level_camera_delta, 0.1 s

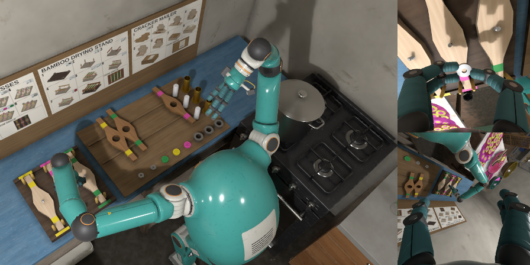R 172 964 743, -53 75 -41, -6 -51 -86, 126, tips 0 -75 146, 12 74 147, -12 74 147. L -340 1509 659, 2 100 0, 94 -2 34, 17, tips 0 19 130, 12 -16 131, -12 -15 131. Base. Camera 1600, 11 83 54, 99 -13 0

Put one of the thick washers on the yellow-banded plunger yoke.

R500500500i500500500m500500500 L450502484500500501485t500497498i500502499m500503499 B500500500
